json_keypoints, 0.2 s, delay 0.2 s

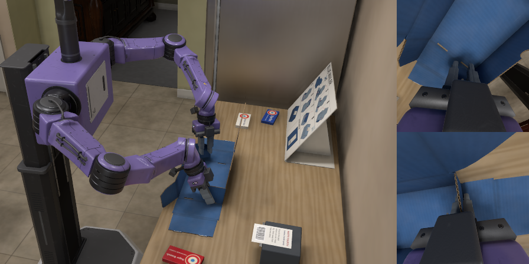R 545 -151 19, 43 -5 -90, -5 -100 3, 7. L 501 79 61, 3 -10 -99, -89 -45 2, 24. Base. Camera 623 -1311 1031, -9 84 -54, 99 13 3
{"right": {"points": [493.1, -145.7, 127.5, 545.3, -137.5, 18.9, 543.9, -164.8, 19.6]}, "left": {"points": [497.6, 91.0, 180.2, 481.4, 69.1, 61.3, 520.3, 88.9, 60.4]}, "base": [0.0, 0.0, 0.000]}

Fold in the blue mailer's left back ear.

{"right": {"points": [493.6, -143.8, 120.4, 545.2, -142.0, 11.6, 544.2, -161.9, 12.6]}, "left": {"points": [529.0, 116.4, 219.0, 510.2, 74.9, 105.8, 545.9, 99.1, 99.4]}}
